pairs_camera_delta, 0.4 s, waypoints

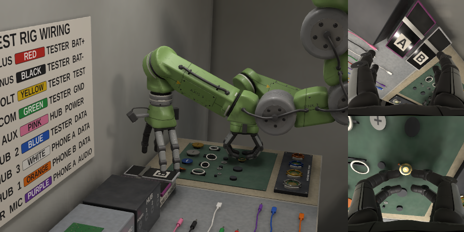R 224 138 1606, -2 96 28, 99 6 -12, 19, tips 18 -18 131, 18 17 130, -18 17 130, -18 -18 130. L -38 111 1304, -2 96 29, -37 -28 89, 126, tips 18 74 147, 18 -74 147, -18 -74 147, -18 74 147. Base. Camera 1412, 2 -96 -29

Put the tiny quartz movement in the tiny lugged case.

R: position x=-1 y=+11 z=+3 rotation rx=+0.0 ry=+0.0 rz=+0.1 grip=+1 thumb thumb_x=+0 thumb_y=+0 thumb_z=+0 index index_x=+0 index_y=+0 index_z=+0 middle middle_x=+0 middle_y=+0 middle_z=+0 ring ring_x=+0 ring_y=+0 ring_z=+0 | L: rotation rx=+0.0 ry=+0.0 rz=+0.1
